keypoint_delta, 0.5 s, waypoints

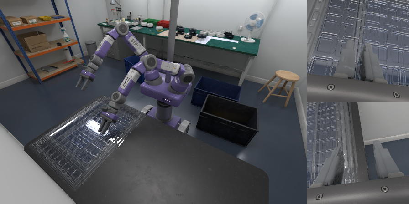R -507 583 843, -43 61 -67, -84 0 54, 50. L -304 697 550, -42 61 -67, -85 0 53, 16. Camera 742, 1 65 76, 100 -1 0

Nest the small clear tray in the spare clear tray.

R500500500 L501501500471500518529500482
